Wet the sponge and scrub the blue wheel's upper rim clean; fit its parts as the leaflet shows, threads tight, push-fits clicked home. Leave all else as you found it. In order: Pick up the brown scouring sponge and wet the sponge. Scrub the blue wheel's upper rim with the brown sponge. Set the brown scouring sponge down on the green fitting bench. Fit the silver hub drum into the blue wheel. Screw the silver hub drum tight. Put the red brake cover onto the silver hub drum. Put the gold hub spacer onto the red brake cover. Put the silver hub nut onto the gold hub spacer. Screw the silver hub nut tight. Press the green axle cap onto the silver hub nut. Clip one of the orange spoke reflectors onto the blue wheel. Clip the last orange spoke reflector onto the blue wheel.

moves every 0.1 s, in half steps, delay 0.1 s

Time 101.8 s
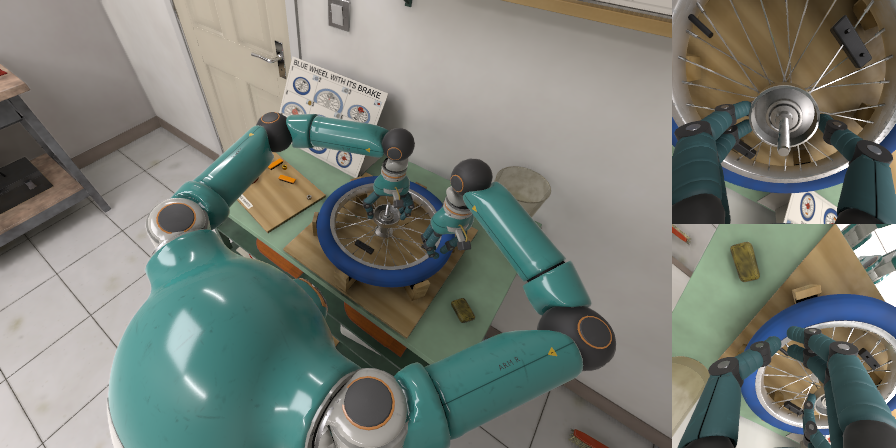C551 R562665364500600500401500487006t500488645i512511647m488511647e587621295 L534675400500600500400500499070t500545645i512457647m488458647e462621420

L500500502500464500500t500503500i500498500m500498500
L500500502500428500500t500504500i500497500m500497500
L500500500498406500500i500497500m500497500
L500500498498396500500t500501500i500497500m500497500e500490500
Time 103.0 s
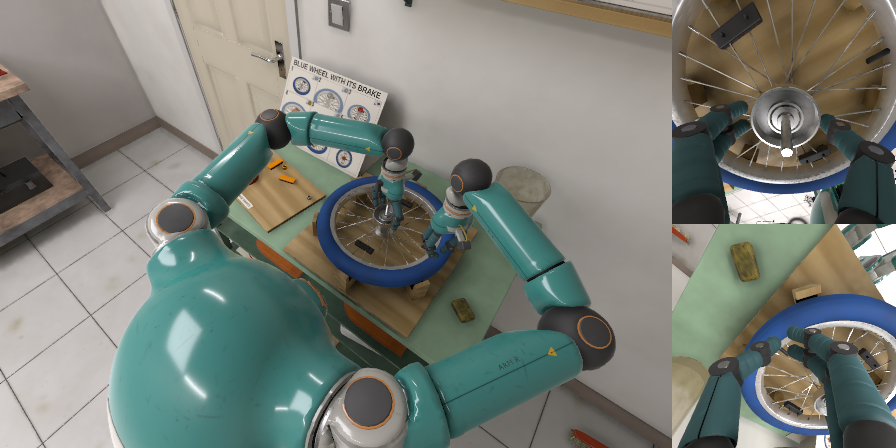C551 R562665364500600500401500487006t500488645i512511647m488511647e587621295 L534675400501600500552500415078t500549645i512453647m488453647e462619420

L500500500500392502500
L500500500500392502500
L500500500498392500500
L500500500498392500500
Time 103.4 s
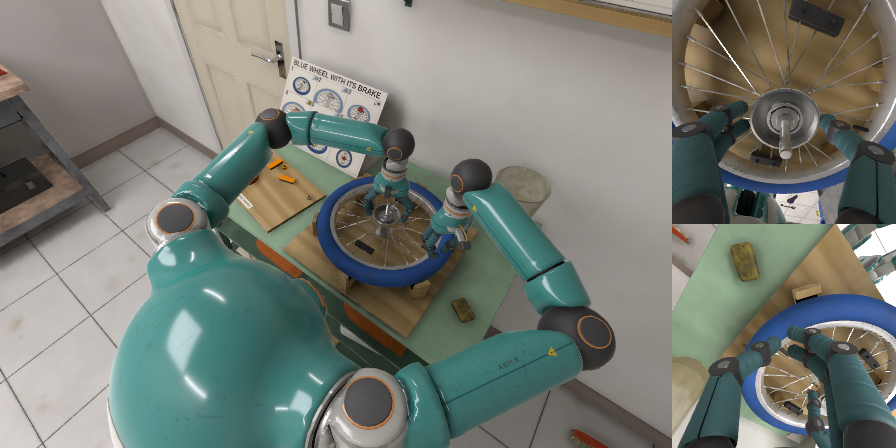C551 R562665364500600500401500487006t500488645i512511647m488511647e587621295 L534675400500600500596500471078t500549645i512453647m488453647e462619419

L500500500498392500500e496488500
L500500500500392500500
L500500500500390500500
L500500500498392500500
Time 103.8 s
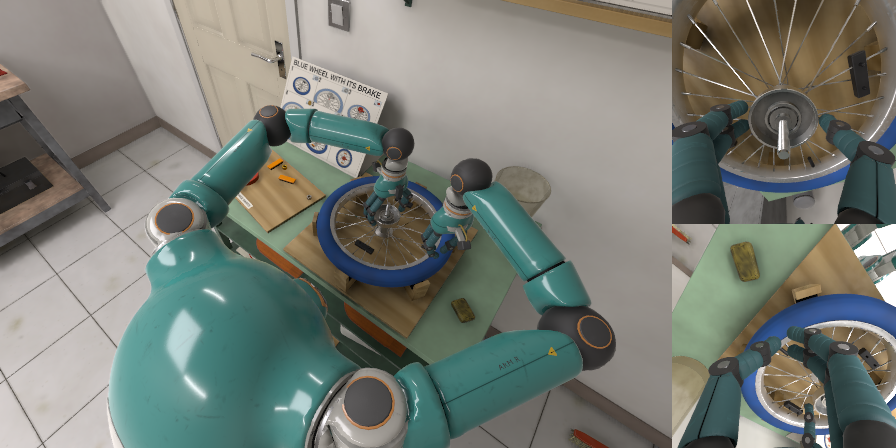C551 R562665364500600500401500487006t500488645i512511647m488511647e587621295 L534675400500600501581499559078t500549645i512453647m488453647e462617419

L500500500498392500500
L500500500498392502500
L500500500498390502500
L500500500498392500500
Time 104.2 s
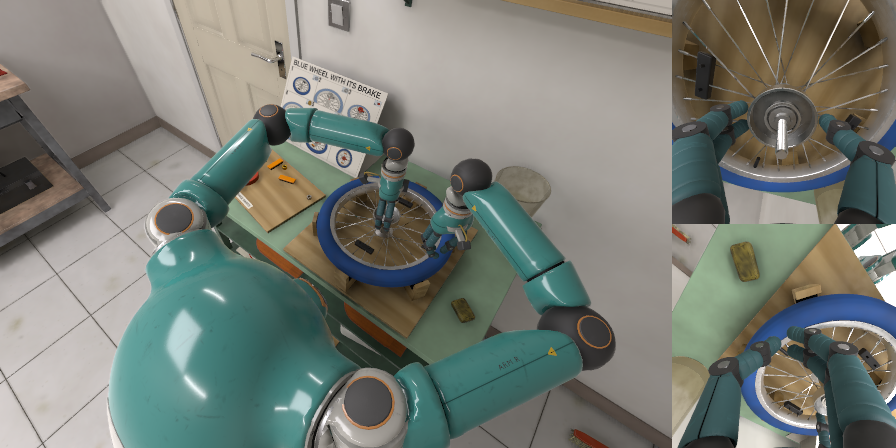C551 R562665364500600500401500487006t500488645i512511647m488511647e587621295 L534675400500600500511500599078t500549645i512453647m488453647e462616419

L500500500500392500500
L500500500500394500500
L500500500498404500500
L500500500498422500500t500495500i500505500m500505500
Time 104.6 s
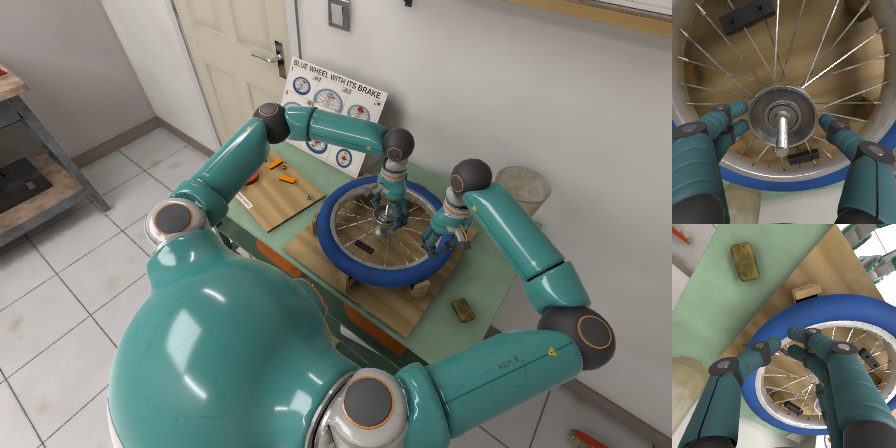C551 R562665364500600500401500487006t500488645i512511647m488511647e587621295 L534675400500600500438500578078t500549645i512453647m488453647e461615419

L500500500500456500500
Li500505500m500505500
Lt500496500i500499500m500501500
Lt500498500i500502500m500502500
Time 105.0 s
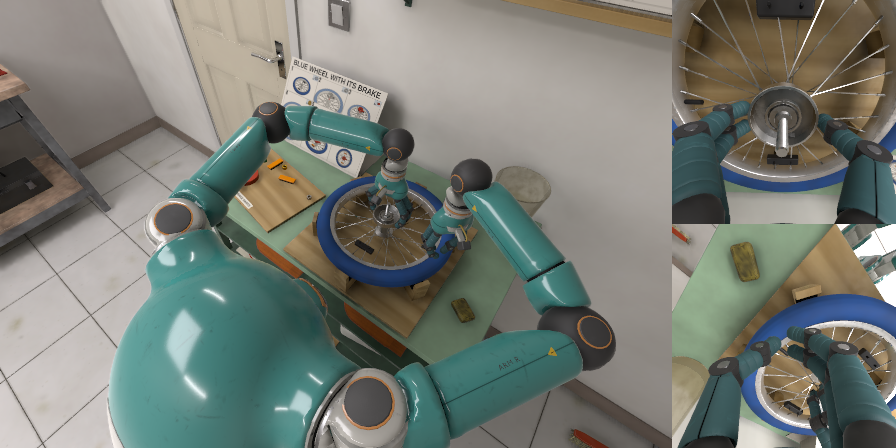C551 R562665364500600500401500487006t500488645i512511647m488511647e587621295 L534675400500600500424500564072t500545645i512455647m488456647e462614419

Lt500494500i500505500m500505500
Lt500490499i500509499m500508499
R500502500 L500500500500508500500
R500510502 L500500500500538500500t500489499i500510499m500509499
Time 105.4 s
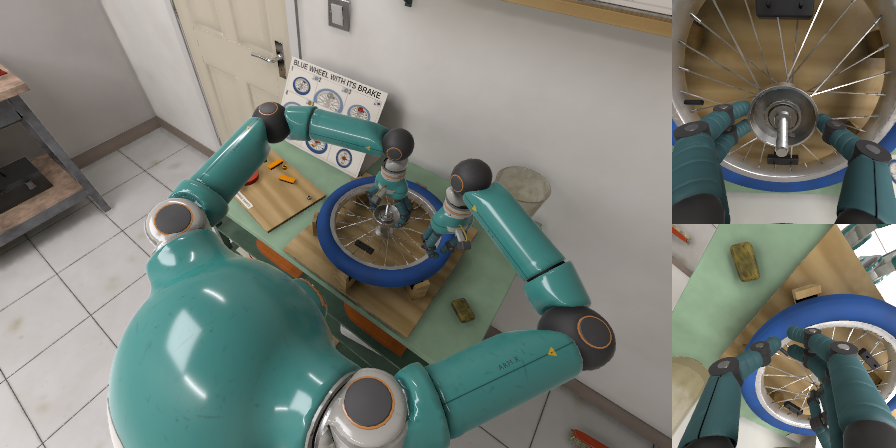C551 R562665364500600500401500487006t500488645i512511647m488511647e587621295 L534675400500600500424500565069t500543645i512456647m488457646e461614419

R498520504 L500500500500570500500e500498500
R498524504 L500500500500592500500m500509500
R498524502 L500500500502604500500i500509500
R498524504 L500500500502608500500
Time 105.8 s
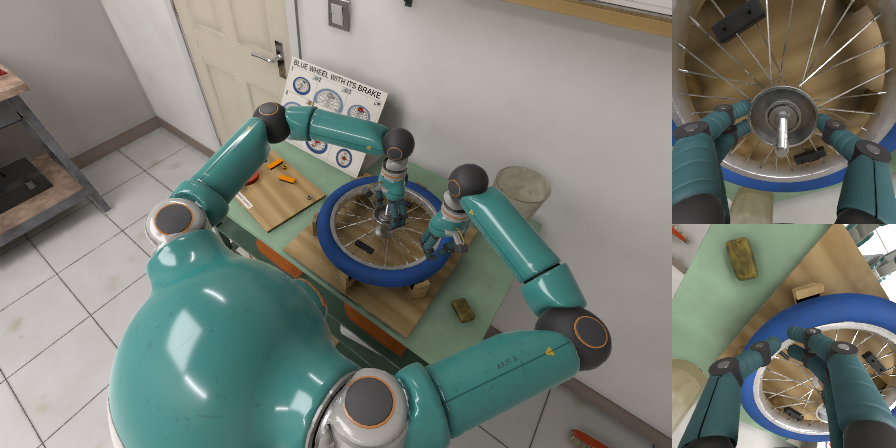C551 R562670364500600500401500487006t500488645i512511647m488511647e587624295 L534675400500600500481500598069t500543645i512457646m488457646e462615419

R498524504 L498500502502608500500
R500524502 L498500502502608500500
R500524500 L498500502502608500500
R498524502 L498500502502608500500
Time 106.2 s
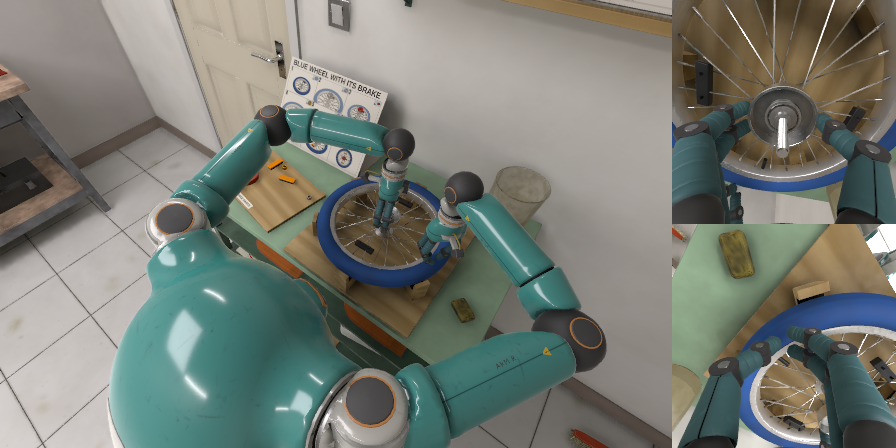C551 R562675365500600500401500487006t500488645i512511647m488511647e587627295 L534675400500600500559500581069t500543645i512457647m488457647e462617419

R498522502 L498500502502608500500
R500512500 L498500502502608498500
L498500504502610498500e496500502
L500500504502608500500
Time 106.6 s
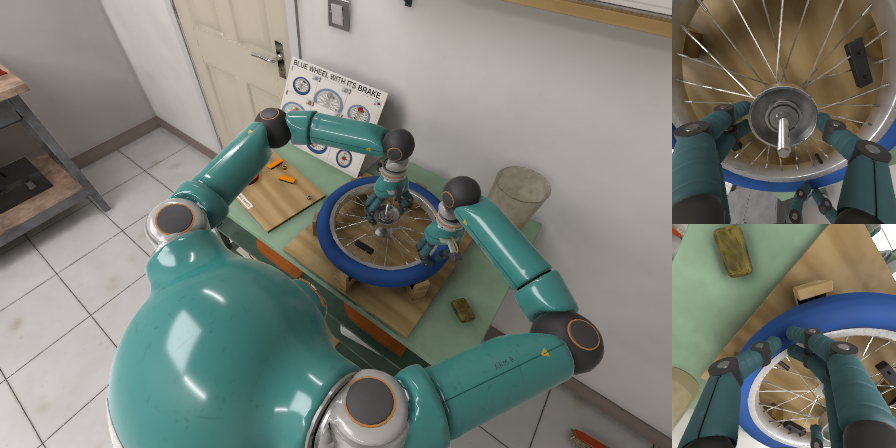C551 R562677365500600500401500487005t500489645i512511646m488511647e587627295 L534675400500600500599500511069t500544646i512457647m488458647e462618419

Rt500499501 L500500504502608498500
L500500504502608498500
L500500504502608498500
Rt500498501 L502500504500610498500
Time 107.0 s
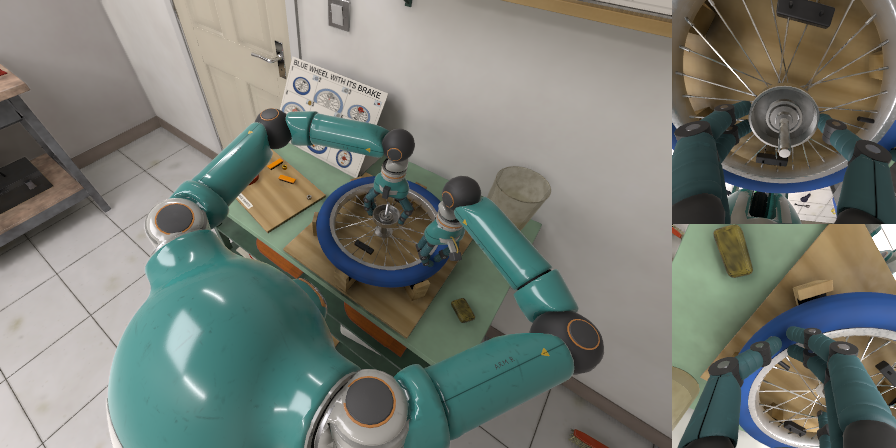C551 R562677365500600500401500487005t500489645i512511646m488511647e587627295 L534675400500600500575501434069t500544646i512457647m488458647e462619419

L502500506500610498500
L502500504502608498500
Ri500501501 L502500504502608498500
L502500504500608500500
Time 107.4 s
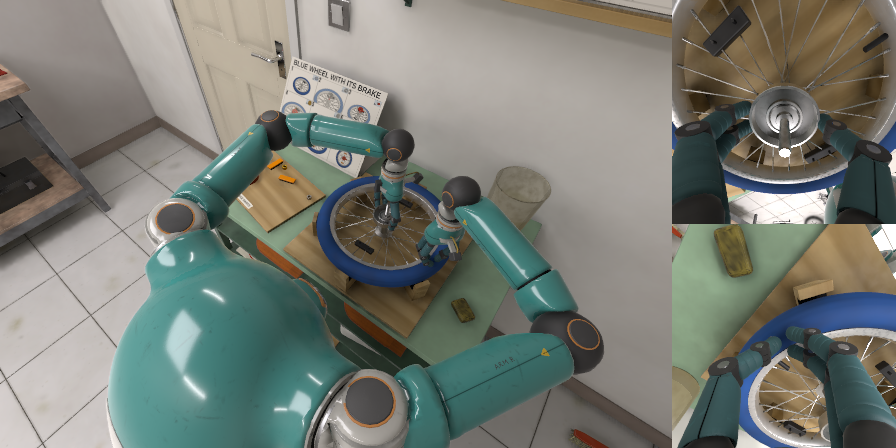C551 R562677365500600500401500487005t500488645i512510646m488511647e587627295 L534675400500600501502501400069t500544646i512458647m488459647e462620419

Rt500498502 L502500504500608500500e498496500
L502500502500608498500
Ri500502501 L500500502500608498500
L500500502502610500500
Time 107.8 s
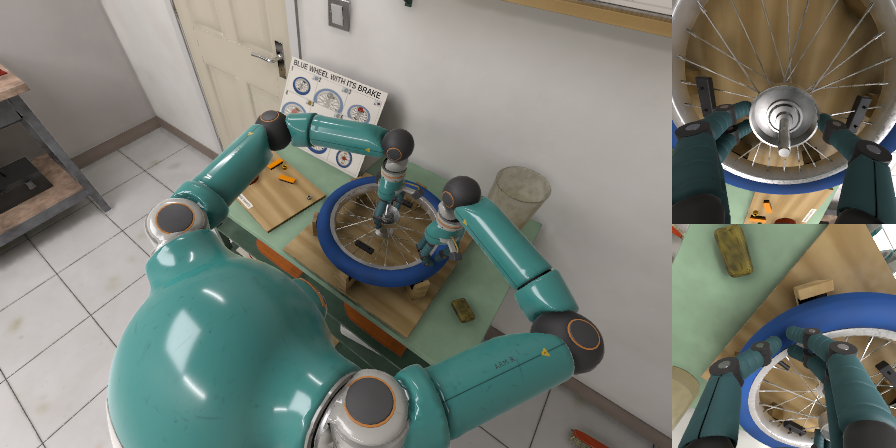C551 R562677365500600500401500487005t500489645i512510647m488511647e587627295 L534675400500600500436500424069t500544646i512458647m488459647e462620419

L502500502502606500500
Rt500497502 L502500502500596500500
L500500502500578500500t500492500i500505500m500505500
Rt500496501 L500500502502546500500t500498500i500501500m500501500
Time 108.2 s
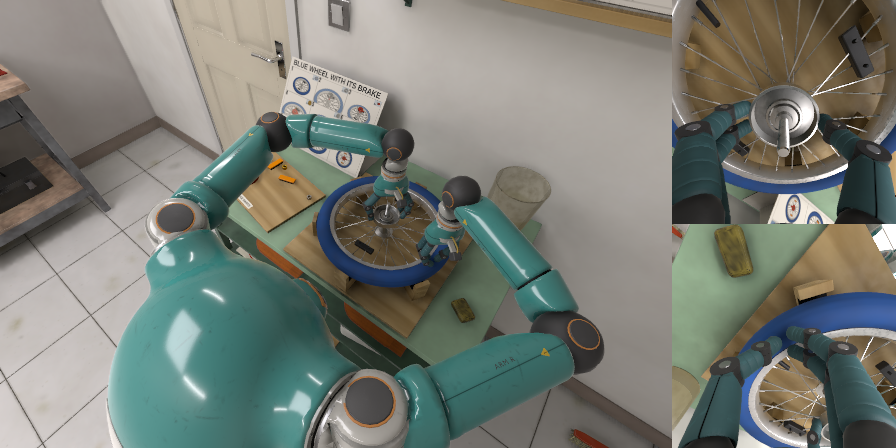C551 R562677365500600500401500487005t500489646i512511647m488511647e587627295 L534675400500600500400500495069t500544646i512457647m488458647e462621419

L500500502500508500500t500501500i500499500m500499500
L502500502500464500500t500502500i500498500m500498500
Rt500496502 L502500502500430500500t500504500i500497500m500497500
L500500500498410500500i500497500m500497500
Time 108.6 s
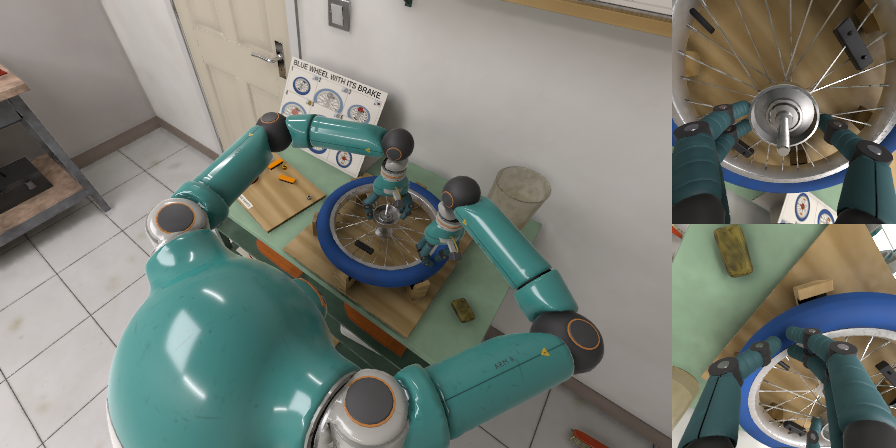C551 R562677365500600500401500487005t500488645i512510646m488511647e587627295 L534675400500600501403500474074t500547646i512455647m488456647e462621419

Rt500496502 L500500500498400500500
Ri500503501 L502500500498394500500m500498500
L502502500498394500500e500490500
L500502500498394502500
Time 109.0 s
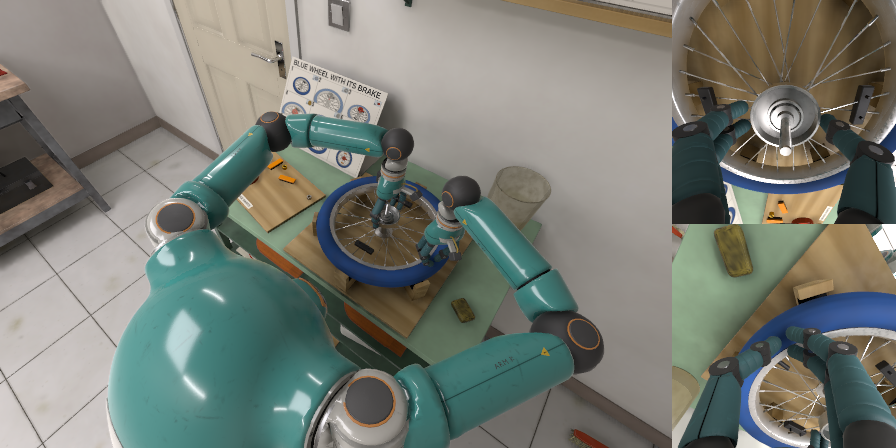C551 R562677365500600500401500487005t500488645i512510646m488511647e587627295 L534675400500600500450500413078t500549646i512453647m488453647e462620420

Rt500495502 L500500500498394502500
L502500502500394500500
L502500502500394500500
L500500500498394500500
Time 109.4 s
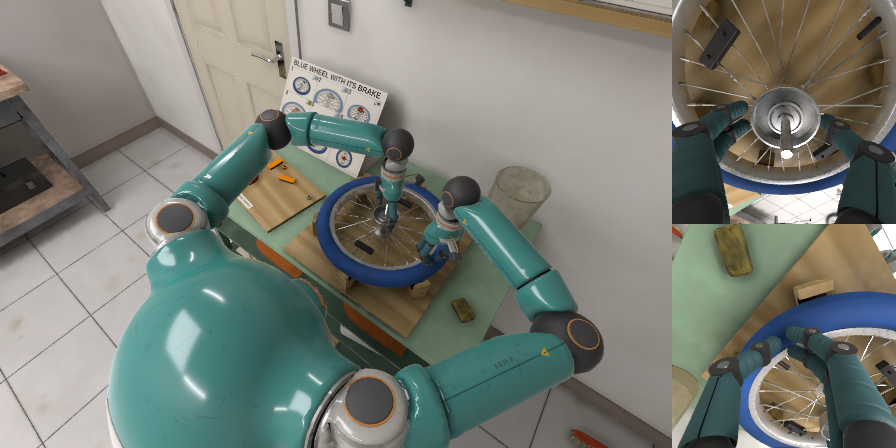C551 R562677365500600500401500487006t500488645i512511646m488511647e587627295 L534675400500600500528500404079t500549646i512453647m488453647e462619419

L500500500498394500500
L502502502498394502500
L502502502500396502500
Ri500503501 L500500500500396500500
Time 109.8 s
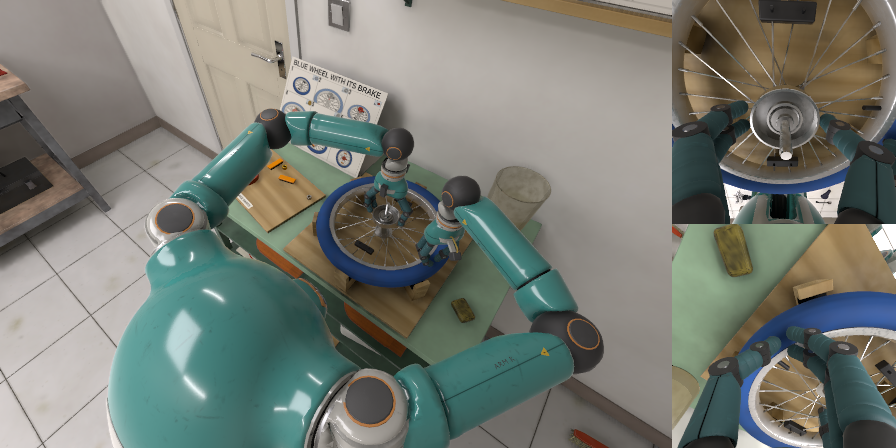C551 R562677365500600500401500487006t500488645i512511646m488511647e587627295 L534675400500600500589500454079t500549646i512453647m488453647e462619419

L500500500498394500500
L502500500498394500500
L502500500498394500500
L502500500498396500500
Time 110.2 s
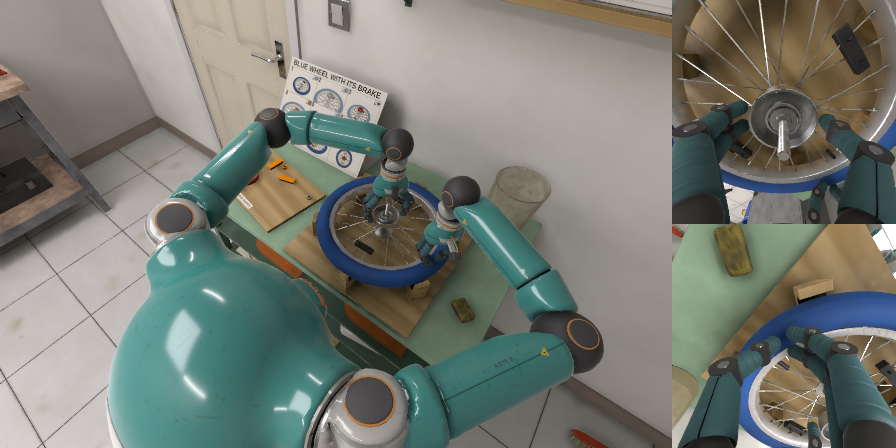C551 R562677365500600500401500487006t500488645i512511646m488511647e587627295 L534675400501600500595499532079t500549646i512453647m488453647e462618419

L500500502498394502500e500488498
L500500502500394502500
L502500500500394500500
L502504500498394500500
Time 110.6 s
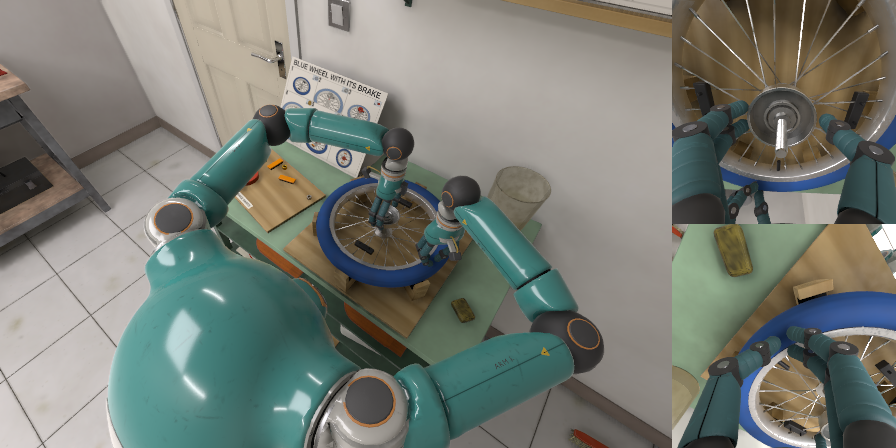C551 R562677365500600501401500487006t500488645i512511647m488511647e587627295 L534675400500600501543499591079t500549646i512453647m488453647e462616419

L500502502498396500500
L500500500498406500500
L502500500498424500500t500495500i500504500m500504500
Ri500502502 L502500500500458502500
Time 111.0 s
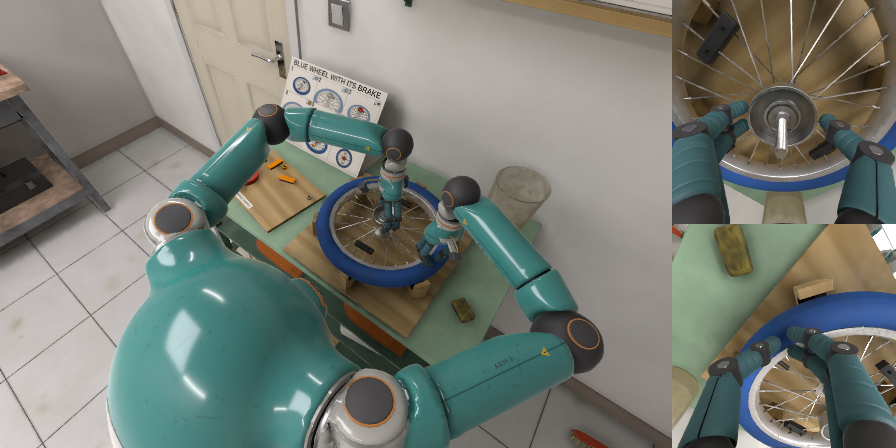C551 R562677365500600500401500487006t500488645i512511647m488511647e587627295 L534675400501600500474500597077t500548646i512454647m488454647e461615419

Lt500495500i500504500m500504500
Li500499500m500505500
Ri500503501 Lt500501500i500500499m500500499
Lt500497500i500503500m500502500
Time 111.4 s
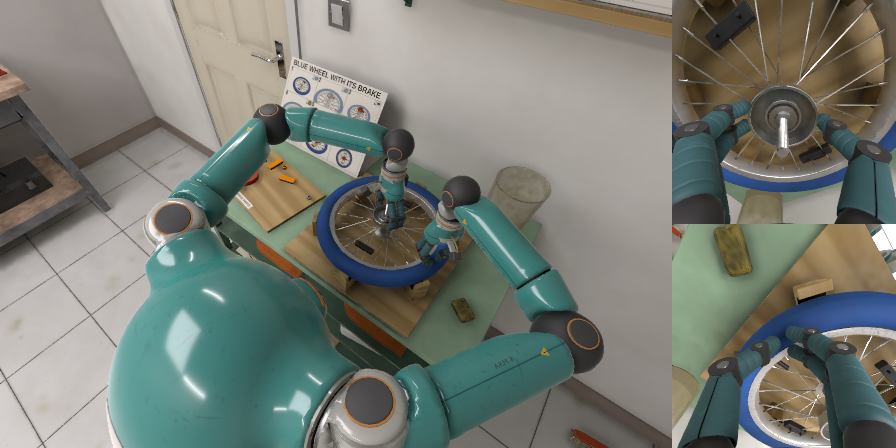C551 R562677365500600500401500487006t500487646i512510647m488511647e587627295 L534675400500600500469500595072t500545646i512455647m488456647e462615419

Lt500492500i500507500m500506500
Lt500490499i500508500m500508500
hold
L500500502500518500500t500481497i500515498m500515498
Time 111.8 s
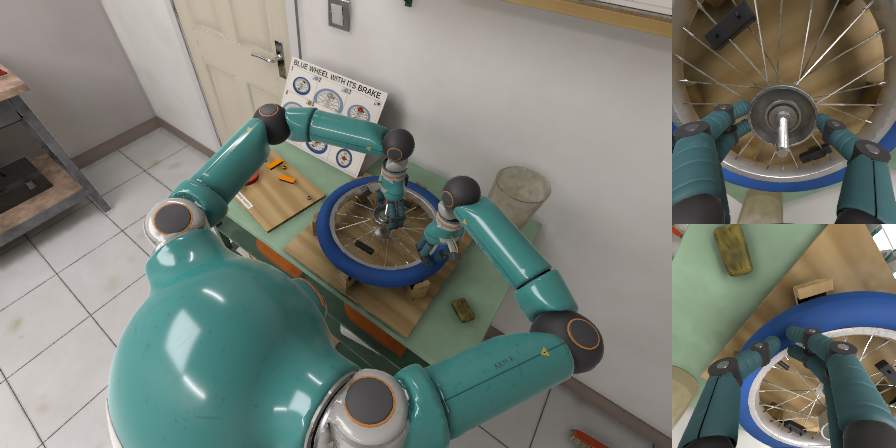C551 R562677365500600500401500487006t500487646i512511647m488511647e587627295 L534675400500600501469499595069t500543646i512456647m488457647e462615419

L500500502500548500500t500469493i500525496m500525496
Rt500497502 L500500500500572500500t500466491i500528495m500528495
Ri500503501 L500500500500584500500t500464490i500531494m500531494
L500500500500592500500
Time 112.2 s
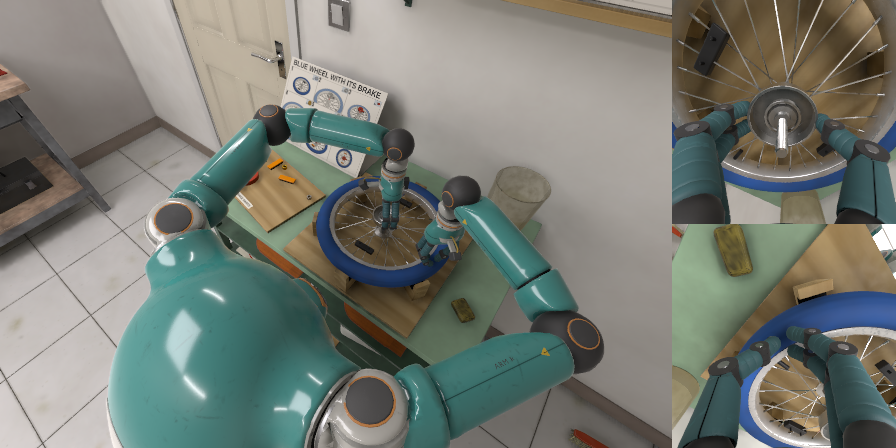C551 R562677365500600500401500487006t500488646i512511647m488511647e587627295 L534675400500600500518500598067t500542645i512457647m488458647e462616419

Ri500503501 L500500502502594500500
L500500502502594498500t500464489
L500500502502592498500e498498502
L500500502502592500500
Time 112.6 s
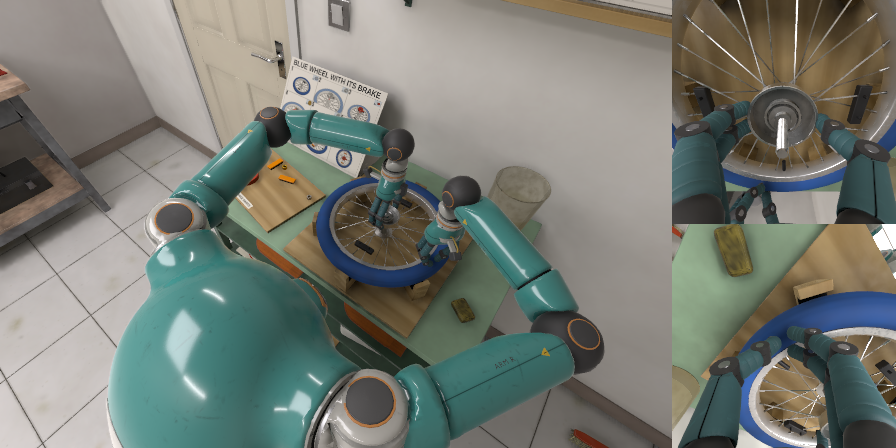C551 R562677365500600501401500487006t500488646i512512647m488511647e587627295 L534675400500600500578500563067t500542645i512457647m488458647e462617419

Ri500502501 L500500504502594500500
L498500504502594498500
L498500504502594498500
Rt500495502 L500500504502586498500
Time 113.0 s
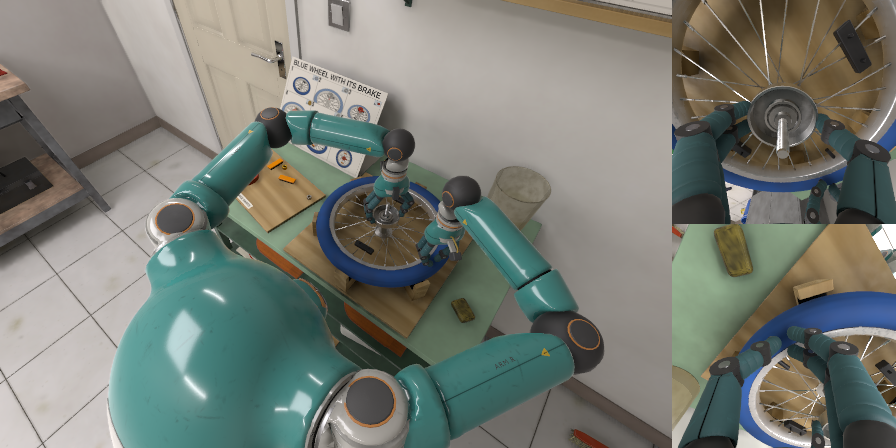C551 R562677365500600501401500487006t500488646i512512647m488511647e587627295 L534675399500600500600500505067t500542645i512458647m488458647e462618419

Rt500495501 L500500506502576498500
L500500506502562498500
Ri500502501 L500500506500546498500
Ri500502501 L500500506500540498500
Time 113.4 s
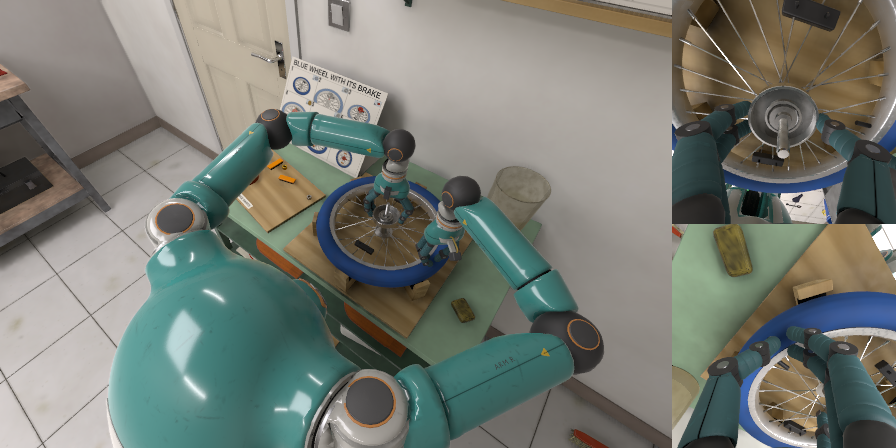C551 R562677365500600501401500487006t500487645i512511646m488511647e587627295 L534675399499600500587501450067t500542645i512458647m488459647e462619419

L500500506500542498500
L500500506500544498500
L500500506500544498500
Rt500497502 L500500506500544498500
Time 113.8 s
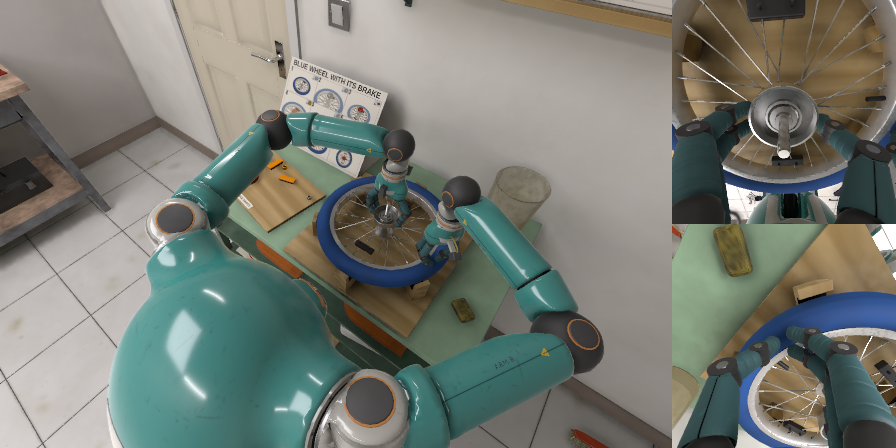C551 R562677365500600501401500487007t500487645i512511646m488511647e587627295 L534675399499600500565501424067t500543645i512459647m488459647e462620419

L500500506500544498500
L500500506500544498500
L500500504500544498500
L502500504500546498500e494494502
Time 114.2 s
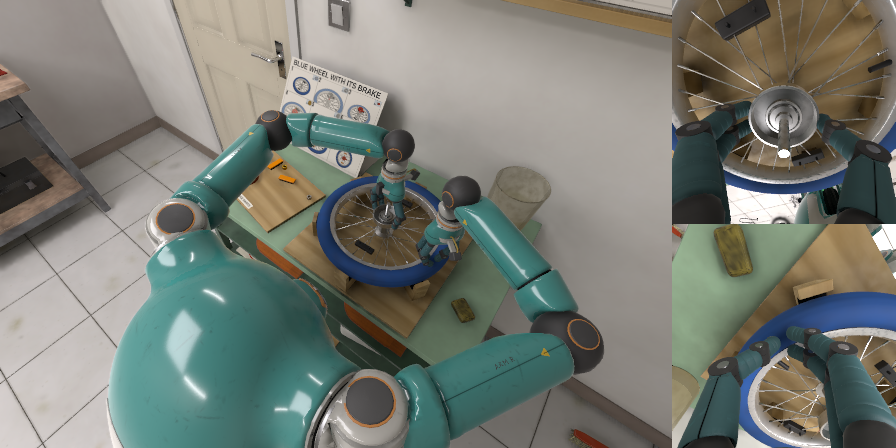C551 R562677365500600501401500487006t500488646i512511647m488511647e587627295 L534675400500600501536501407067t500543645i512459647m488459647e462620419

Rt500497502 L502500504500546500500
L500500504500546500500
L500500504498546500500
L500500504498546500500
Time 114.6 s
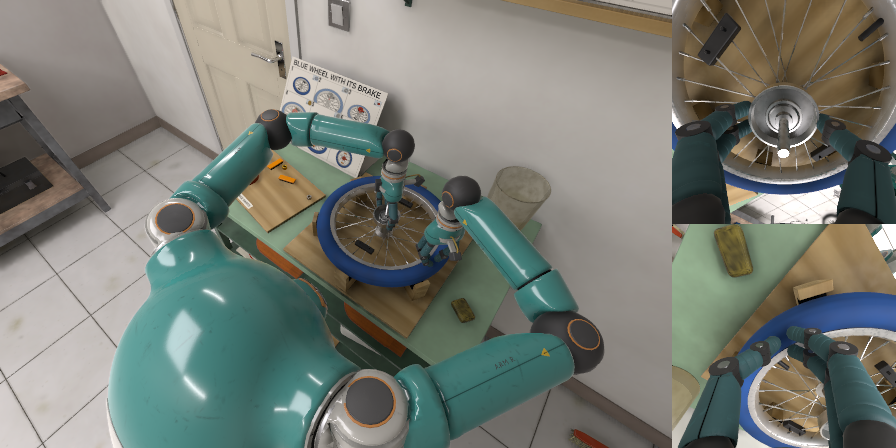C551 R562677365500600500401500487006t500488646i512512647m488511647e587627295 L534675400500600500504500400067t500543645i512458647m488459647e462620419

R500500502500500500500 L502500502500498500500i500528494m500528494
hold
Ri500500499
Rt500499500i500499499
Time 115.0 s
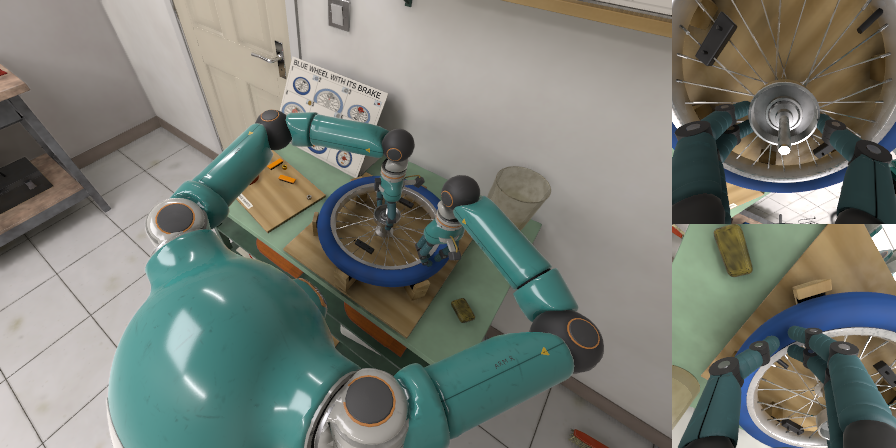C551 R562676365500600501401501487008t500486647i512512647m488511647e587627295 L534675400499600500505501400067t500543645i512458647m488460647e462620419

R502504500
Rt500500499i500499500
R502506500
R502508500
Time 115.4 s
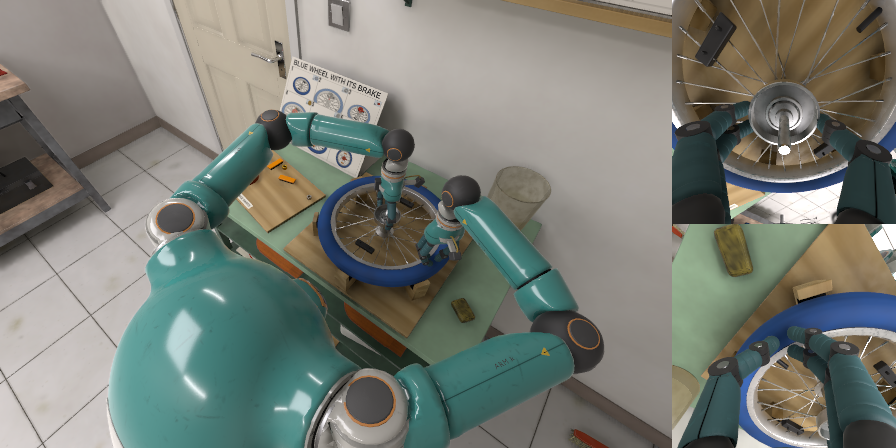C551 R562677365500600501401501487008t500486646i512511647m488511647e587627295 L534675400499600500504500400066t500543645i512458647m488460647e462620419

R500510500t500501500 L502502500500502500500
R500514500 L502502500500506500500
L502500500500512500500
L504500500500514498500
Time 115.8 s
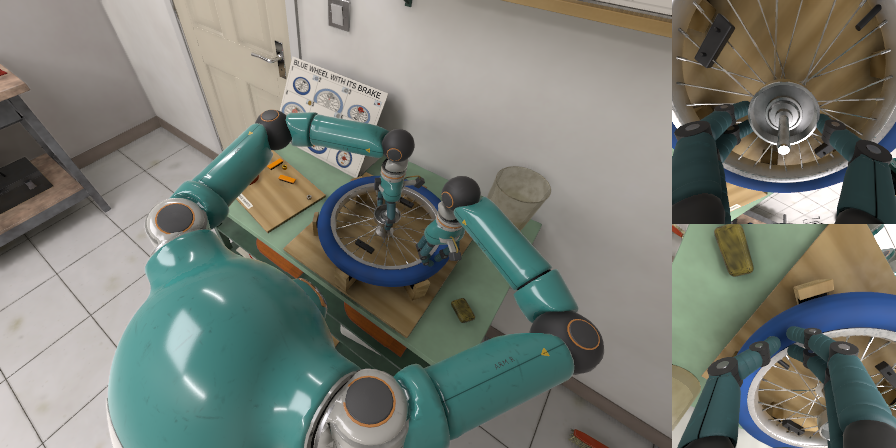C551 R562677365501600501401501487006t500488645i512511646m488511647e587627295 L534675400499600501500501400066t500542645i512458647m488460647e462620419

L504500500500514498500
L504500500500514500500t500468492i500526495m500523495
Lt500486498i500511499m500510499
Ri500500501 Lt500501500i500499500m500499500
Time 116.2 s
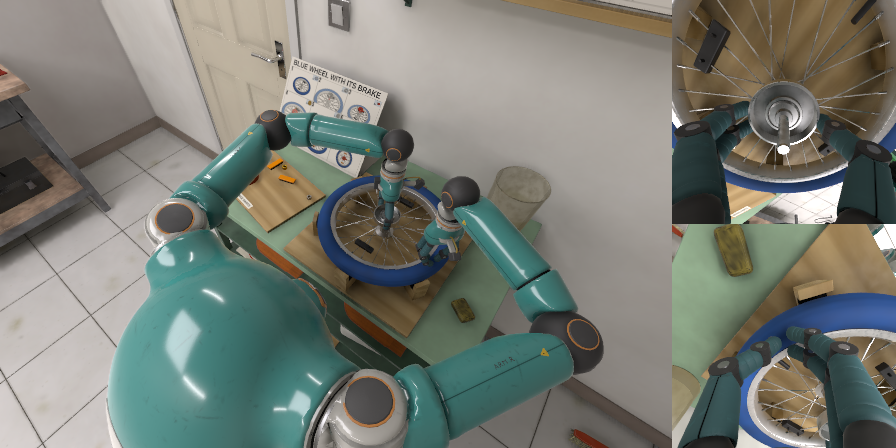C551 R562677365501600501401501487005t500489645i512511646m488511647e587627295 L534675400499600501494501400067t500543645i512457647m488460647e462620419

Rt500498501 Lt500502500i500498500m500498500
Lt500503500i500498500m500497500
Lt500503500i500497500m500497500
Rt500497502i500502502 Lt500507500i500493500m500491500
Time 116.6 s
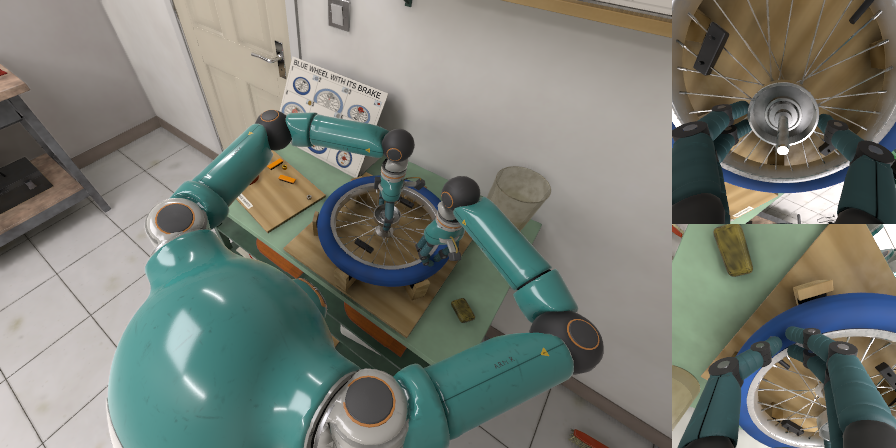C551 R562677365501600501401501487004t500489645i512510646m488511647e587627295 L534675400500600501492501400074t500546645i512454647m488456647e462620419

Li500494500m500491500
Lt500504500i500497500m500494500
Lm500499500
hold
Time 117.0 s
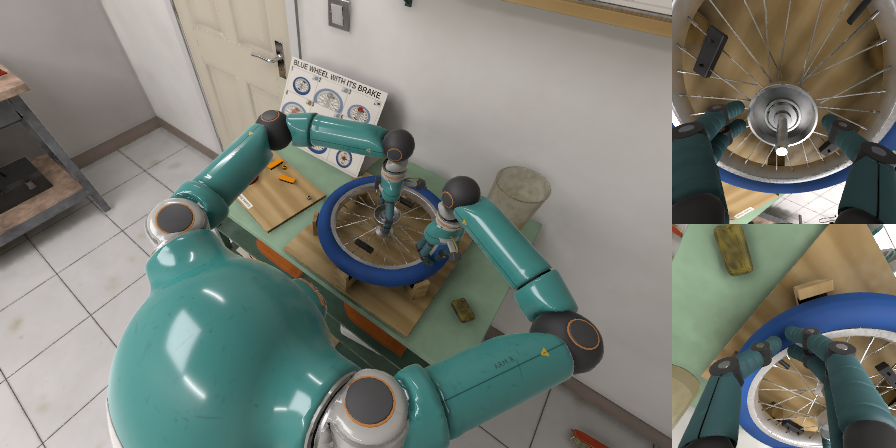C551 R562677366501600501401501487004t500489645i512509646m488511647e587627295 L534675400500600501491501400086t500552645i512449647m488448647e462620419

Rt500496502i500504502 Lm500501500
hold
hold
hold
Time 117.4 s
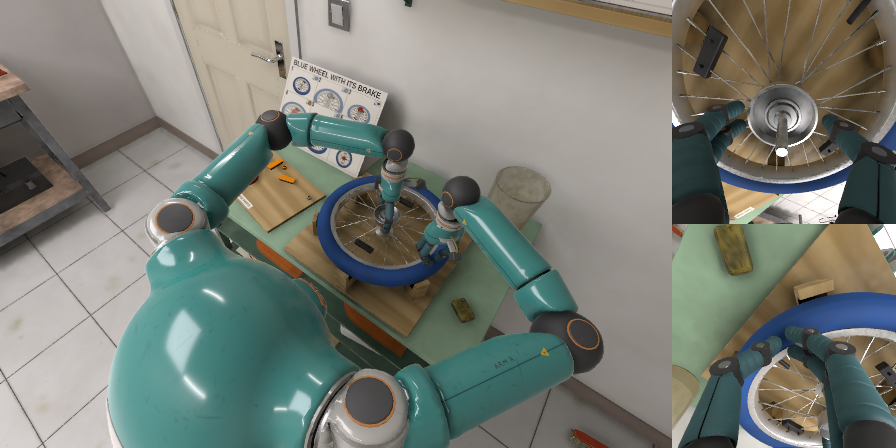C551 R562677366501600501401501487004t500489645i512509647m488511647e587627295 L534675400500600501491501400086t500552645i512449647m488449647e462620419

Ri500505502
hold
R500502498t500491501i500509501m500504500 L502490500t500505500i500495500m500495500
R500480498t500490501i500510501 L500468500
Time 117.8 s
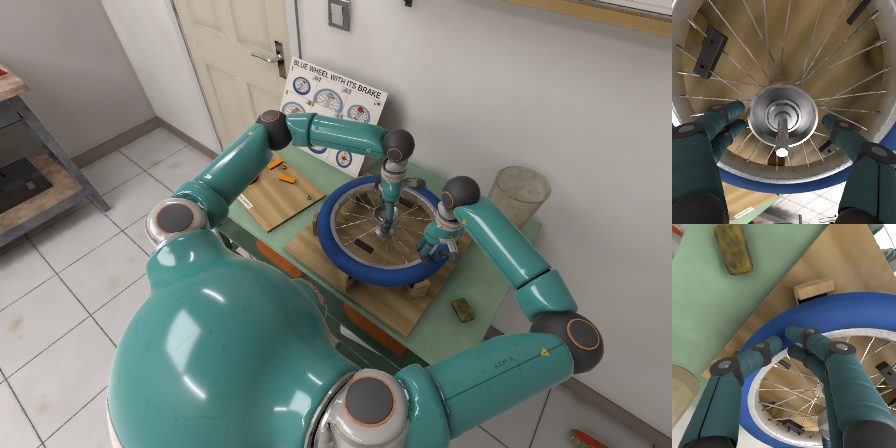C551 R562677365500600501401501487007t500487646i512511647m488512647e587627295 L534675400500600501491501400088t500553645i512448647m488448647e462619419

R502458498t500491501i500509501m500503500 L500436500500494500500
R500448500t500500499i500501500 L498404500500488500500
R500460500498500502500t500504499i500497499 L478400511498480500500
R500482500i500496499 L445420530498472500500
